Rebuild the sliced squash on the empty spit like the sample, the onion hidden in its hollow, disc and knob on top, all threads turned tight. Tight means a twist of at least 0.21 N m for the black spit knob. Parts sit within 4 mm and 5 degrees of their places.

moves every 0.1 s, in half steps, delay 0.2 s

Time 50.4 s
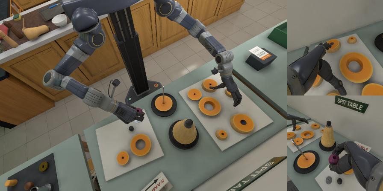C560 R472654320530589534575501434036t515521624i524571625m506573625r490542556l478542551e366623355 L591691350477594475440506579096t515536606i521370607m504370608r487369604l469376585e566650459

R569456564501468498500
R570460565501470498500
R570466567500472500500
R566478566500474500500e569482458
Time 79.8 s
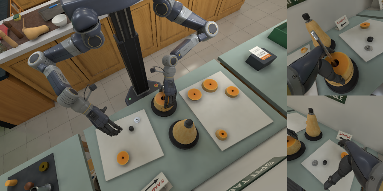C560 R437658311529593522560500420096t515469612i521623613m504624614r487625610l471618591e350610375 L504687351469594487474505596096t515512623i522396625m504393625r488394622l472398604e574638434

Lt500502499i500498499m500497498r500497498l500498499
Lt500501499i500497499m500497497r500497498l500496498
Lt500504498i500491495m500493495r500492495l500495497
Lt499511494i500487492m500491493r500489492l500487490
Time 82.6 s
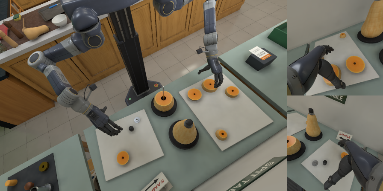C560 R437657311529593522560500420096t515469612i521623613m504624614r487625610l471618591e350609375 L576682378475594477445506583096t515522618i521385619m504384620r488384616l472388597e580601482

L516534509
L503520503
hold
hold
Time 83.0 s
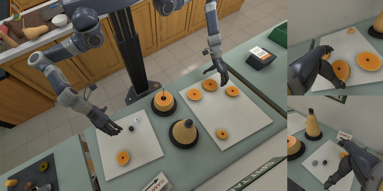C560 R437657311529593522560500420096t515469612i521623613m504624614r487625610l471618591e350609375 L586690382477594475440506580096t515522618i521385619m504384620r488384616l472388597e580603483

hold
hold
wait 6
L498518499
L496538499t500496503i500504503m500504503r500505503l500509506
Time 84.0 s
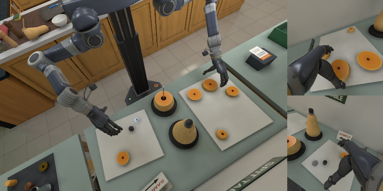C560 R437657311529593522560500420096t515469612i521623613m504624614r487625610l471618591e350609375 L586691382477594475440506580096t515522618i521385619m504384620r488384616l472388597e580604483

L498548501t500495503i500505503m500505503r500506503l500510507
L499550502t500493504i500506504m500506503r500506503
L499542502t500492503i500507503m500506503r500505503l500504502
L499532502t500493503i500507503m500505502r500504502l500504502
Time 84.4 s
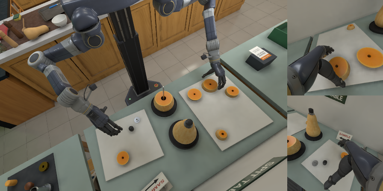C560 R437657311529593522560500420096t515469612i521623613m504624614r487625610l471618591e350609375 L585699382477594475440506580096t515518620i521389621m504388622r488389619l472398603e579611483

L499516502t500494502i500506502m500505502r500504501l500502501
Li500503501m500505501r500505501l500498499
Lt500497501i500502501m500505500r500506500l500499500
Lt500503499i500507501m500505500r500506500l500501501
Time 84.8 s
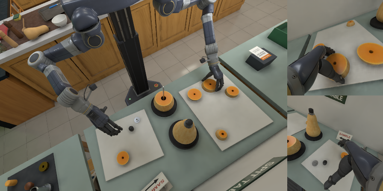C560 R437657311529593522560500420096t515469612i521623613m504624614r487625610l471618591e350609375 L585705382477594475440506580096t515510624i521396625m504395625r488394621l472401605e578617482

Lm500501500r500505500
Lm500499500r500505500l500504502
Lt500492502i500498500m500499500r500501500l501500500
Lt500478505i500504502m500504501l500499500
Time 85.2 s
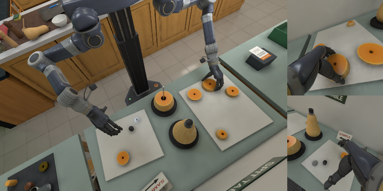C560 R437657311529593522560500420096t515469612i521623613m504624614r487625610l471618591e350609375 L585705382477594475440506580096t515512623i521402626m504399625r488401621l472402606e578617482

Lt501466504i499512503m500508501
Lt501467503i499516503m500509501r500505501
Lt500469502i499518502m500511500r500507501l500499500
L500502500r500507501
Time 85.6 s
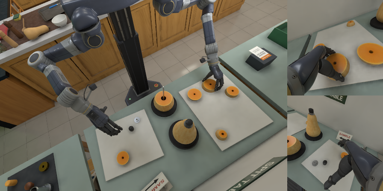C560 R437657311529593522560500420096t515469612i521623613m504624614r487625610l471618591e350609375 L585705382477594475440506580091t516505625i521400626m504398626r488401621l472403606e578617482

Li500517502
L498500501500498500500t499470502
Ll500501500
L499502502500500500500
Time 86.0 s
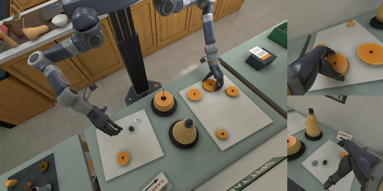C560 R437657311529593522560500420096t515469612i521623613m504624614r487625610l471618591e350609375 L585705382477594475440506580088t516504625i521402626m504400625r487403622l472402606e578617482

hold
hold
L499498502
L499496502
L499492502e504488499
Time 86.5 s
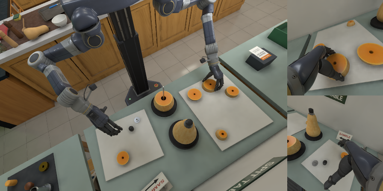C560 R437657311529593522560500420096t515469612i521623613m504624614r487625610l471618591e350609375 L585705382477594475440506579088t516504625i521402626m504400625r487403622l472403606e578617482

L499486502
L498480501
L498476499
L498470499t498471502r501506500
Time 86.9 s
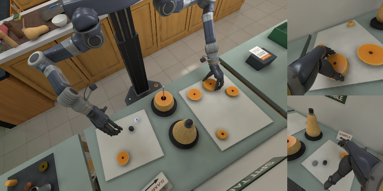C560 R437657311529593522560500420096t515469612i521623613m504624614r487625610l471618591e350610375 L585703382477594476440506580088t515504625i521402626m504400625r487403622l472403606e578615482

L496466501
L490460499500502500500
L483456495
L474452490500504500500
